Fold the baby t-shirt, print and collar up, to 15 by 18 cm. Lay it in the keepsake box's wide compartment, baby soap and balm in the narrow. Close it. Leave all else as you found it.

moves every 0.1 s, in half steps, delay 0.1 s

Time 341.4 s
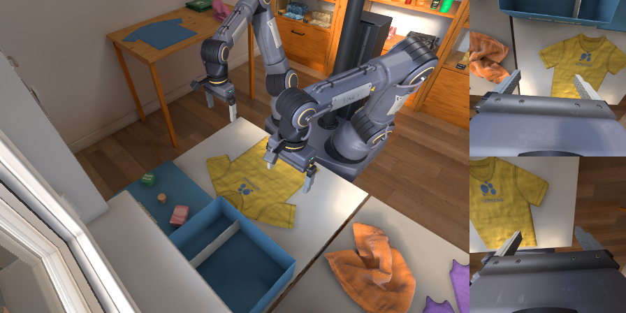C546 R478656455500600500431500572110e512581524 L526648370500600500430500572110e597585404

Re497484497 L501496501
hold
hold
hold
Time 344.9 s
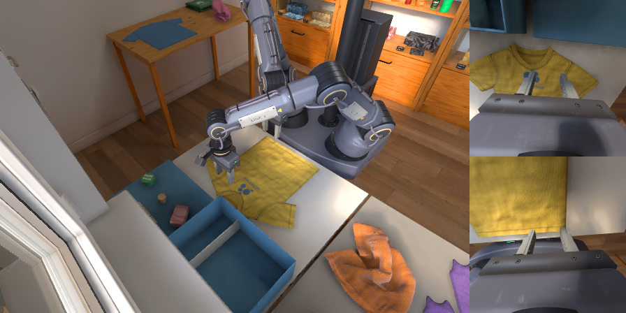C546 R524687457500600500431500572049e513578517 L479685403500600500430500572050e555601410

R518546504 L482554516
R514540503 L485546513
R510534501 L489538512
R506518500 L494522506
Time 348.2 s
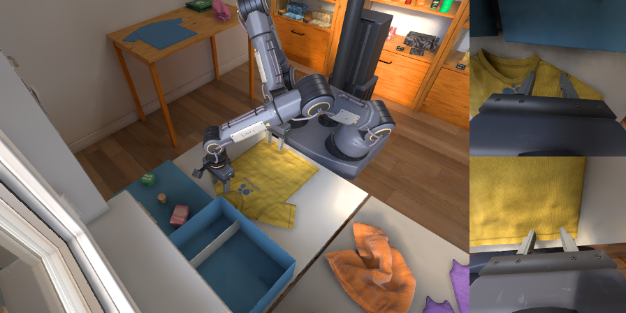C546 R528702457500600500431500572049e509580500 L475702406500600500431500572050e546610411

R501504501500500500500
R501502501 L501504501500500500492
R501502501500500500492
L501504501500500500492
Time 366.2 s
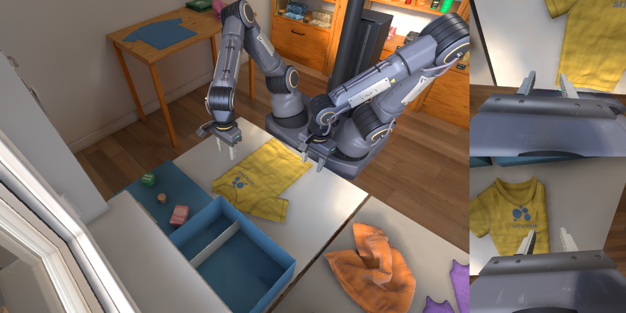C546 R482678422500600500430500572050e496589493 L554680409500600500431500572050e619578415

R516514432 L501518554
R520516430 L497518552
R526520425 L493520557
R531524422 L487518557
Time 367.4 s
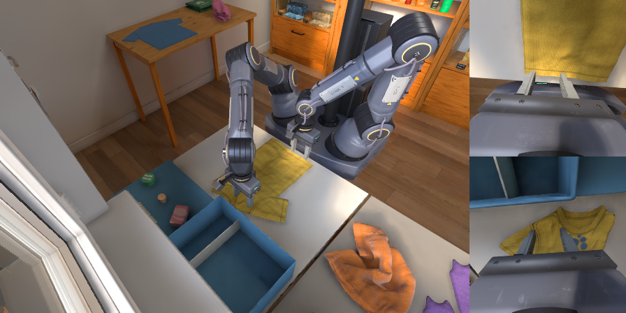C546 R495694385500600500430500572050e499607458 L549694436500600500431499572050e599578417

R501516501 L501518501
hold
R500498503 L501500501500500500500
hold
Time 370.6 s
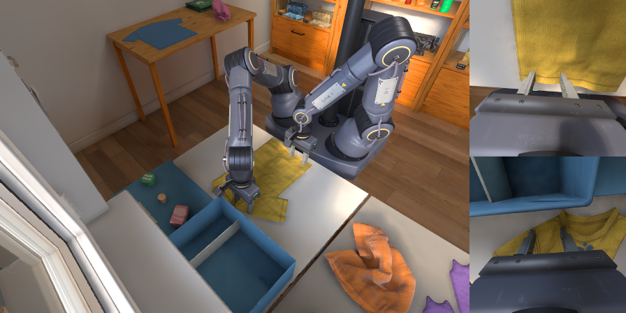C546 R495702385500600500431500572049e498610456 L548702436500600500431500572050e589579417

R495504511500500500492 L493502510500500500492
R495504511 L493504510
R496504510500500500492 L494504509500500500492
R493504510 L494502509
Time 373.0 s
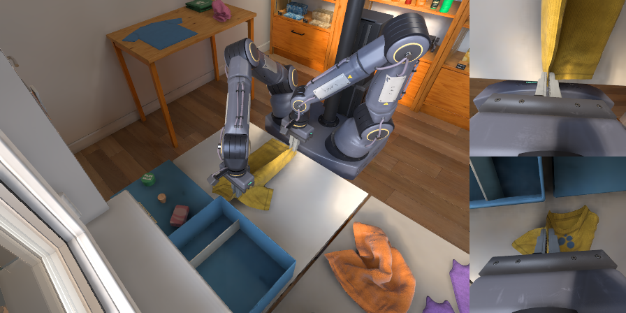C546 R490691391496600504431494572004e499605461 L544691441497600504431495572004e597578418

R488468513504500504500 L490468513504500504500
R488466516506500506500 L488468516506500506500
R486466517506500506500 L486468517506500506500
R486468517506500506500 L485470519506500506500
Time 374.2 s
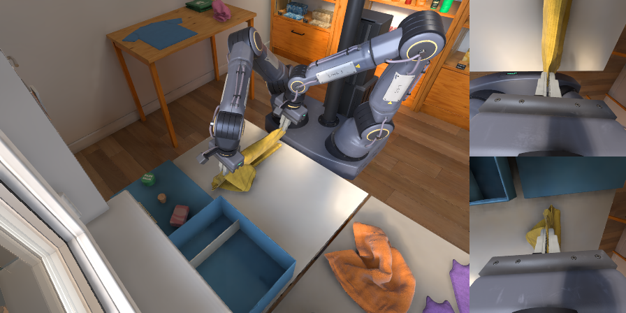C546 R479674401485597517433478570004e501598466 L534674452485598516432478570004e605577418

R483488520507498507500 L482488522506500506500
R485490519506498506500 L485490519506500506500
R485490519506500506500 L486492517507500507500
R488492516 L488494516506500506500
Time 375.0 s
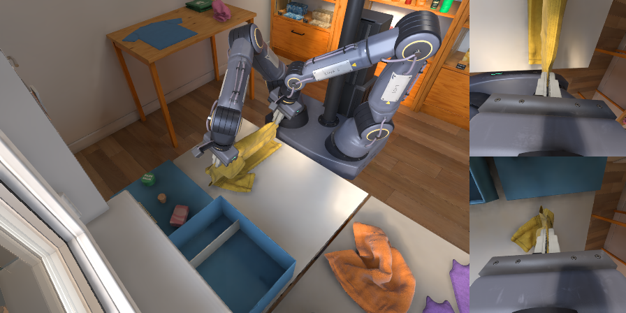C546 R474671407478595523434469568004e502596468 L528671458479595522434469569004e603577418

hold
hold
hold
hold
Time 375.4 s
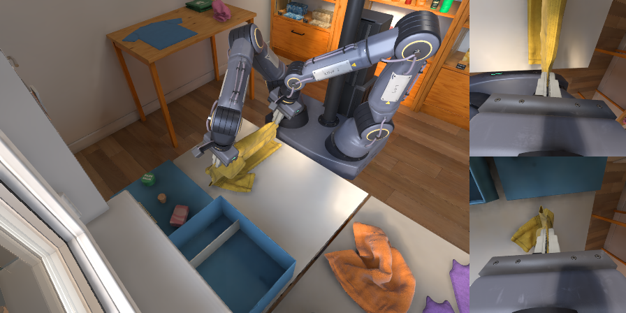C546 R474671407478595523434469568004e502596468 L528671458479595522434469569004e603577418

hold
hold
R503500500501500501500 L504500499501500501500
R506500497503500503500 L507502496501500504500
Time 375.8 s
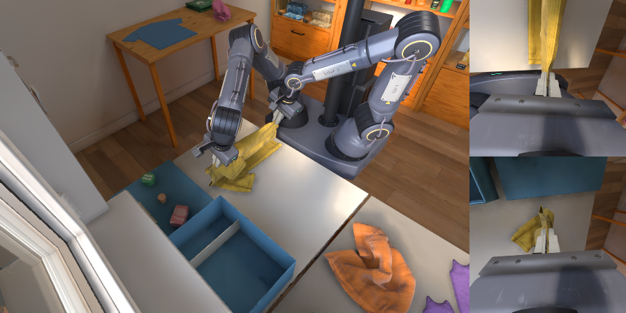C546 R474671407478595523434469568004e502596468 L528671458479595522434469569004e603577418

R508502494504500504500 L508502494503500506500
R508502491504500504500 L510504493504500504500
R510504490504500504500 L511506491504500504500
R513506490506500506500 L511506491506500506500
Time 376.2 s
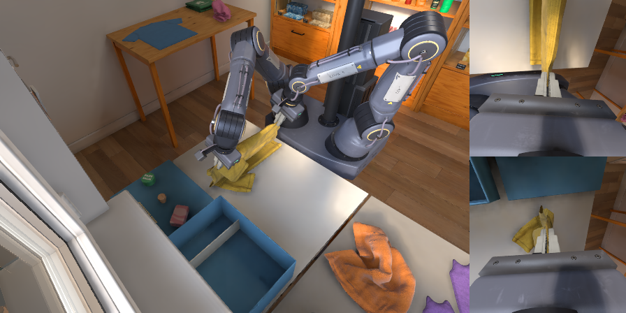C546 R475672405476594525435465568004e503598465 L529672456476594525435466568004e606577417

R513506490506500506500 L513508490506500506500
R513508490506500506500 L514508488507500507500
R514510488504500507500 L514510488507500507500
R515510487506500508500 L514512488507500507500
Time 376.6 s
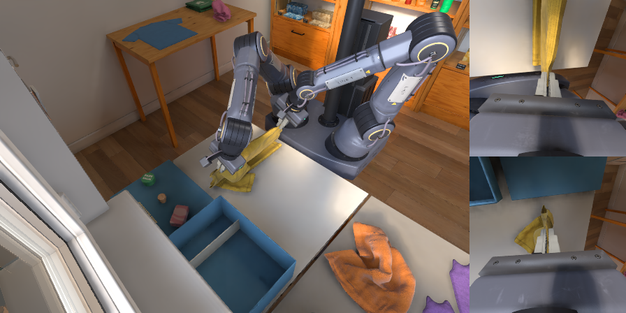C546 R478674403473592529437460566004e506600461 L532674454472592529437460566004e610577416

R515512487507500507500 L515514487507500507500
R515516487507500507500 L517514486507500507500
R517516486507500507500 L517516486507500507500
R517518486507498507500 L517518486507500507500
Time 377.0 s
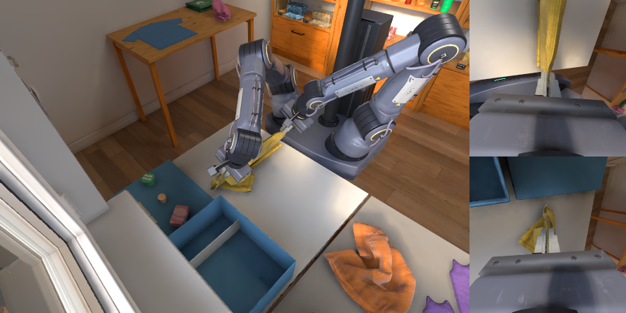C546 R481677400468589534439454564004e509603455 L535677450468588534439453564004e614578414

R517520486507498507500 L515520487507500507500
R515520487507500507500 L515520487507500507500
R512520487506500506500 L515522487506500506500
R514522488504500504500 L515522487
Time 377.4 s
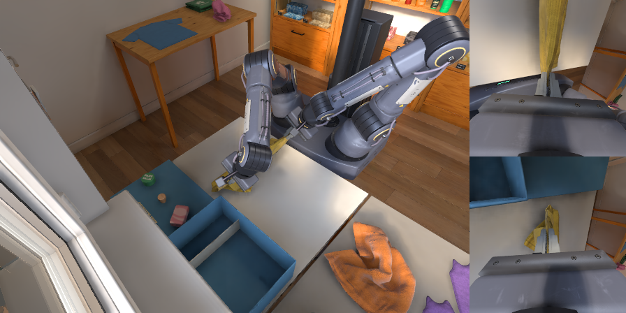C546 R485682396464585538441447561003e513610448 L539682447463585538441447561004e616579412

R514522488501500504500 L513522490503500503500
R514524488501500504500 L513524490503500503500
R511524488503500503500 L513526490503500503500
R511524491503500503500 L513524490503500503500
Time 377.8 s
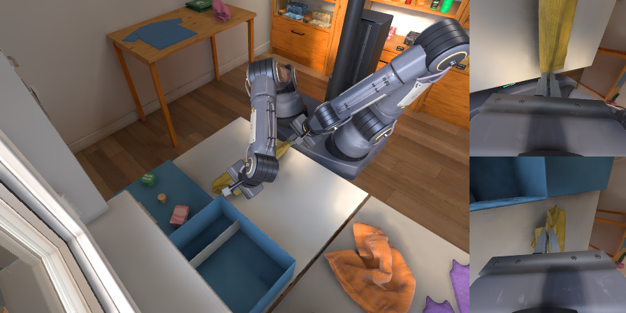C546 R487686393462583540442445560003e515613445 L541686444462583540442445560004e615579410

R511522491503500503500 L511522491
R511522491 L511522491500500503500
R510520493 L510522493
R508520494 L508522494
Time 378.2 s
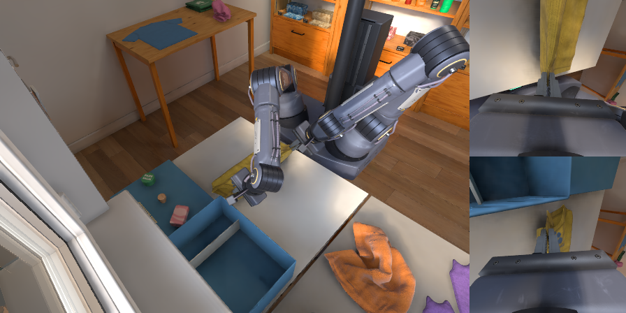C546 R489691391461582541443443559003e517618441 L543691442460582541443443559004e613581406

R508520494 L508520494
R507520496 L507518496
R507516496 L507516496
R506514497 L506516497
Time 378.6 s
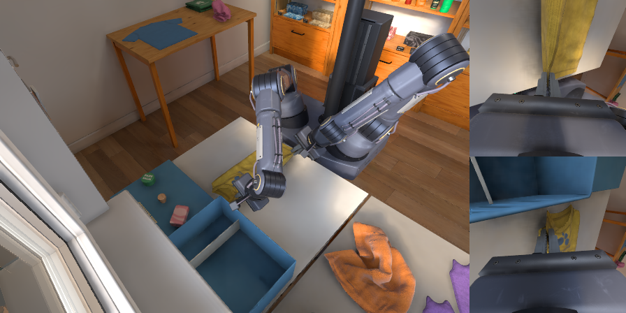C546 R491696389461582541443443559003e518621439 L545696440460582541443443559004e611583401

R504512499 L506514497
R504510499 L504512499
R503506500
hold
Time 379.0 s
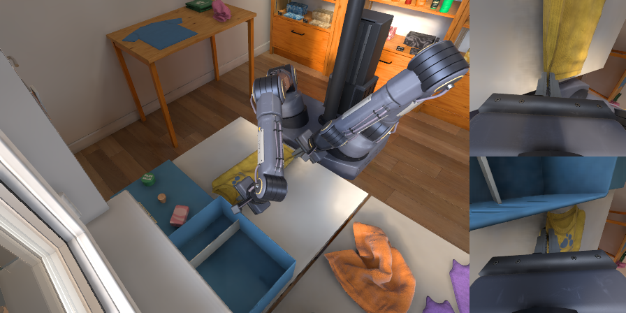C546 R492698388461582541443443559003e519623438 L546699439460582541443443559004e609585397

hold
hold
hold
R499498501500500500518 L500498503500500500518
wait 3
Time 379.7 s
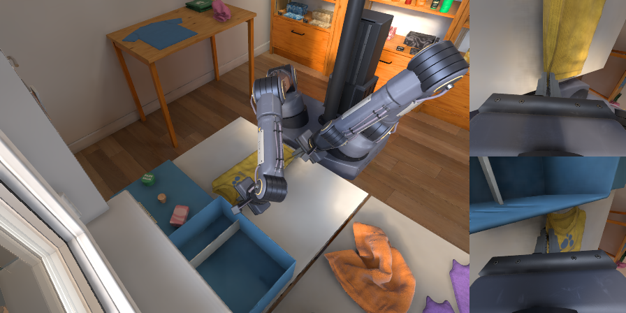C546 R492698388461582541443443559003e519624438 L546698439460582541443443559004e609585397

hold
hold
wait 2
R503496500499500499500 L503498500500500497500
R507488496493500496500 L507490496496500493500
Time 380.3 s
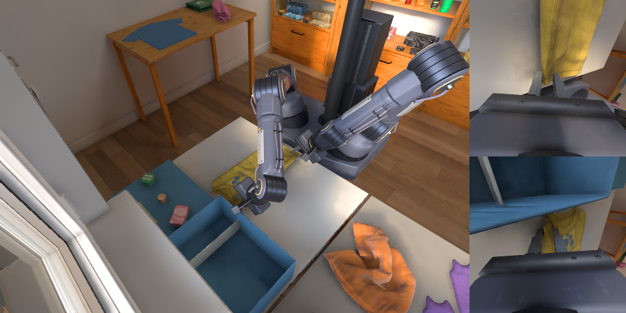C546 R492698388461582541443443559021e519624438 L546698439460582541443443559022e609585397

R510480493490500493500 L511482491491500492500
R511476491489500492500e485482513 L511476491490500490500
R513478490488500489500 L511478488488500489500
R511480491488500489500 L508480491488500489500
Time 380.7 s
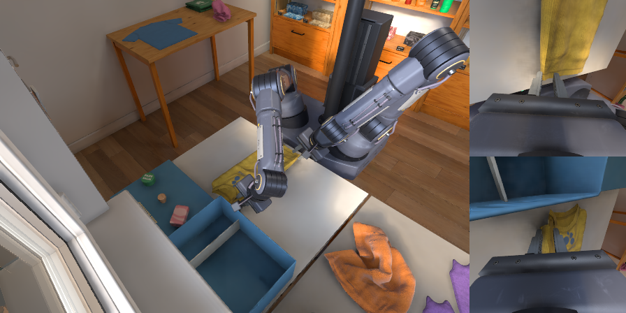C546 R493695386464586537441449562021e518621439 L548695437465586537440449562022e612581406

R508484494491500492500 L508484494491500492500
hold
hold
R499498501
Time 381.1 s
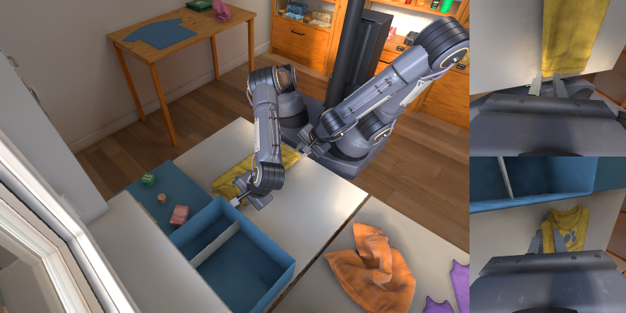C546 R495692385469590532438456565021e516618441 L549692436470590532438456564022e616579412

hold
hold
R501486504494498494533 L503490497494502497533
R503472508491496489500 L504480490491504494500
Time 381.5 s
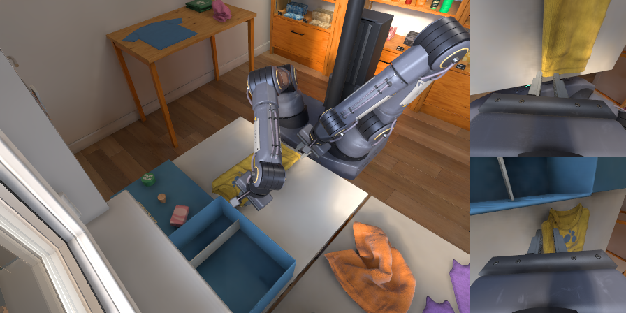C546 R495692385469590531438456565021e516618441 L549692436470590532438456565022e616579412

R504462513487494485500 L507470484489506492500
R506462511486492483500 L508470480487508490500
R505460515486490480500 L505470477484510490500
R503464520486490480500 L505472477483510492500
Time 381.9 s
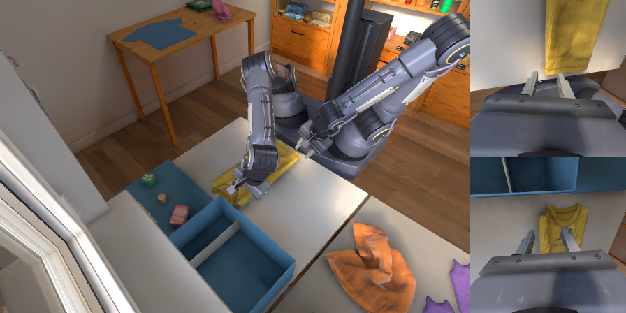C546 R496685386478595521430469565054e511610449 L550687432477594525439465571046e621578415

R499468527488484483500 L505474474484516493500
R496474533493476487500 L504476473486524495500
R492478543497470489500 L501480470487530496500
R487480551498468490500 L499482469489532497500
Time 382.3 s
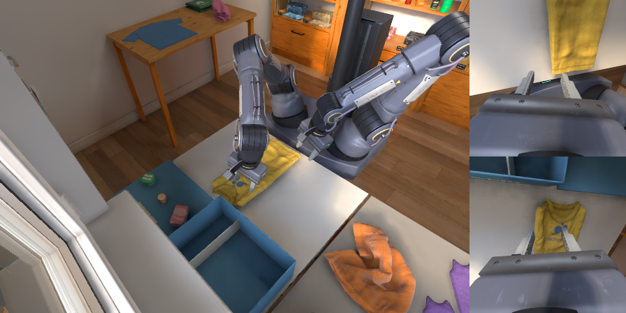C546 R496679392487598512419482556054e505602459 L551682426484597518448476582055e624578416

R483480558498468493500 L498482468489532497500
R478482563498466493500 L498482468489534497500
R479484565498466490500 L495486468487534496500
R479486568498464490500 L491488469487534496500
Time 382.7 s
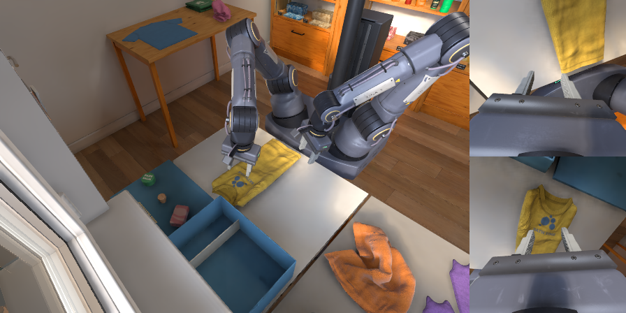C546 R492675404490599508407488535054e500595472 L551678419489599513469484594055e623578416

R483490564498464490500 L487490471487536496500
R484494563498464490500 L484490471487538499500
R488496558498464493500 L483494475490538499500
R491498552499462496500 L481496479493536499500
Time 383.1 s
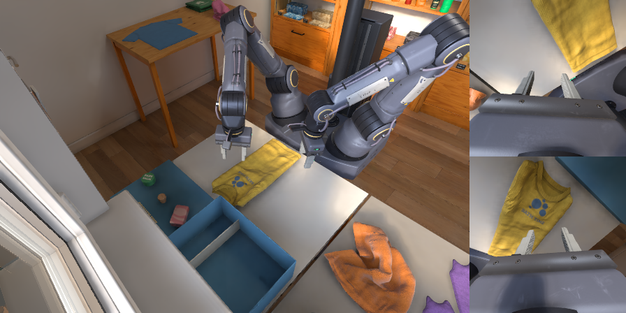C546 R488674417495600505401495510054e496590487 L548676412494600507495493600055e619578414

R494498550500462497500 L480496481496536499500
R494500550500462497500 L478496479496538499500
R494500547499464499500 L477496481496536499500
R494500547499464499500 L477496481496536499500
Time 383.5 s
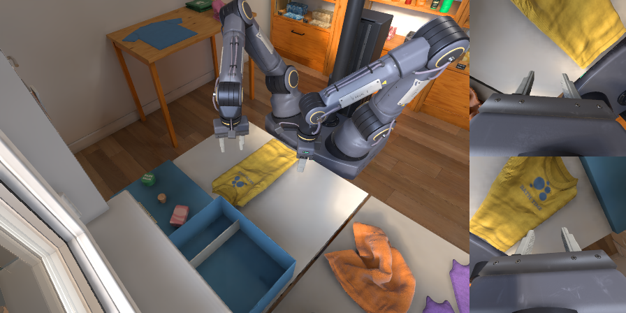C546 R486674428496600503402497482054e495588497 L543676407497600505522496597055e614578412

R496500541500466497500 L478498482496534499500
R498500540500466497500 L478498482497534500500
R499500538500468497500 L479498485497532500500
R501500534500470497500 L480498486496530499500
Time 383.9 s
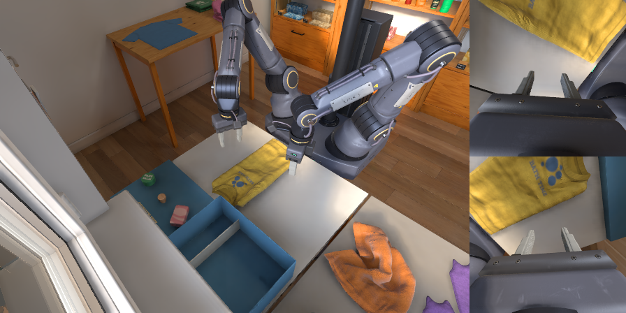C546 R485674436497600501409498458054e496586506 L538675403498600503546498589055e608579409

R501500531500472497500 L480498486496528499500
R501500528499474499500 L480498489497526500500
R503500525499476499500 L481498490497524500500
R503502523499478499500 L483498492497522500500
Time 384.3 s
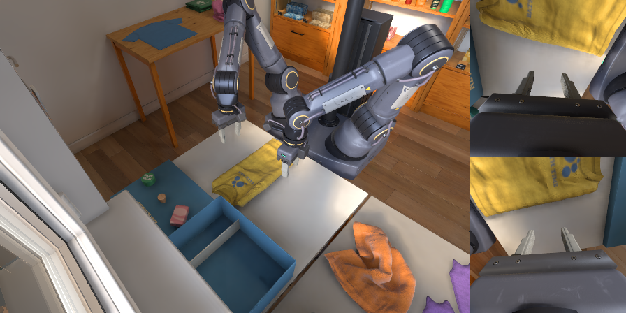C546 R485675442499600500419499441054e498585512 L534675401500600501562500578055e604580407

R503502520500482497500 L486498492499518499500
R503500514500486497500 L489498495499514499500
R503500508500492500500
L499500501499504501500
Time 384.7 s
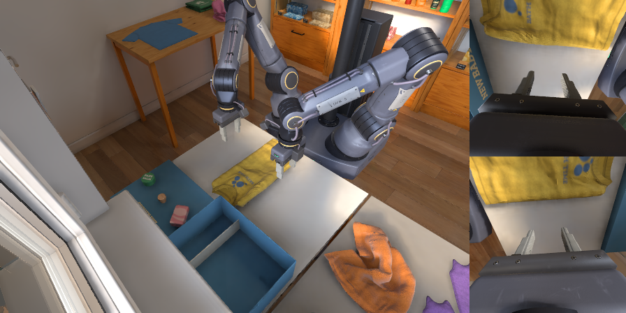C546 R485675446501600500428500431054e499584515 L530675399501600500572500570055e600581405

hold
R501498501500500500500
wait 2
R499498504 L497498503 B500500502
R495498511500502500500 L490498507500502500500 B500501506
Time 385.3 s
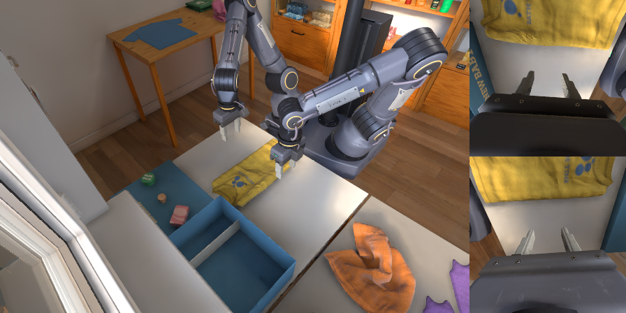C546 R485675446500600500428500431054e499584516 L530675399500600499572500569055e600581405

R492500520500504500500 L485498513500504500500 B500502510
R490500524500506500500 L482500516500506500500 B500503513
R490498527500506500500 L480500517500506500500 B500504515
R490498527500506500500 L480498517500506500500 B500504515
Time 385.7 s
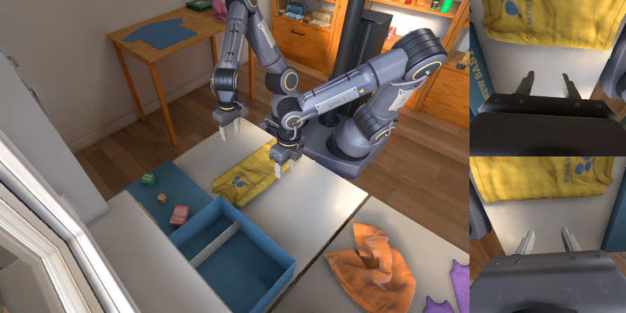C546 R485675446500600500428500431054e500583516 L530675399500600499572500569055e600582405

R491498525500506500500 L481498515500506500500 B500503515
R491500520500504500500 L485500514 B500502512
R494500514500504500500 L488500511501504501500 B500502509
hold
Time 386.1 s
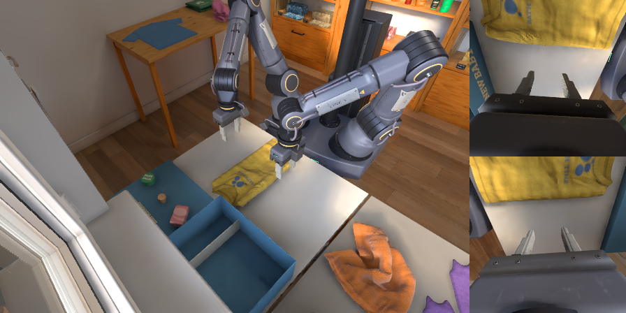C546 R485675446500600500428500430054e502582514 L530675399501600499572500569055e601583404

R501498504
L501498501
hold
hold
